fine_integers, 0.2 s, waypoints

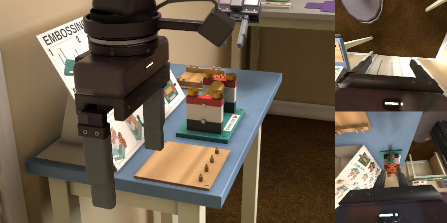R 528 -395 156, 0 71 -70, -100 0 -1, 32. L 433 419 243, 0 0 -100, 0 100 0, 110. Base. Camera 239 812 484, 34 -86 -39, -93 -35 -2
52833,-39492,15620,-17587,17456,7317,3164,43334,41902,24338,-14,-31404,9,11000,0,0,0

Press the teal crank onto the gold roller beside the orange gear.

52804,-39468,15567,-17592,17464,7325,3164,43290,41894,24293,-12,-31399,16,11000,2,-9,-5
